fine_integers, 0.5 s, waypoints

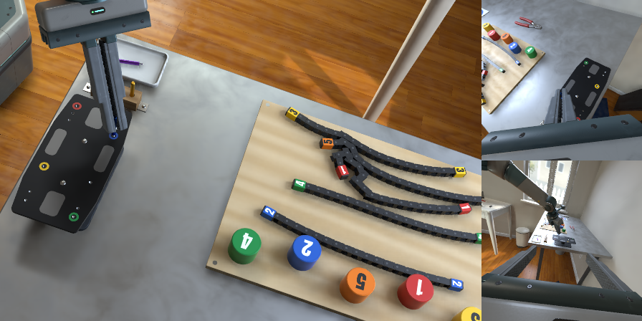R 596 -64 243, 65 70 -30, 75 -65 12, 128. L 902 297 84, 57 8 -82, 13 -99 -1, 4. Camera 1411 152 839, -45 32 -83, 31 93 19
59642,-6417,24258,-20070,-10214,-15530,12800,90245,29677,8409,-29480,-1869,-9293,438

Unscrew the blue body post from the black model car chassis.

59631,-6433,24260,-20059,-10220,-15540,12800,90347,29700,8572,-27179,-8210,-8577,37
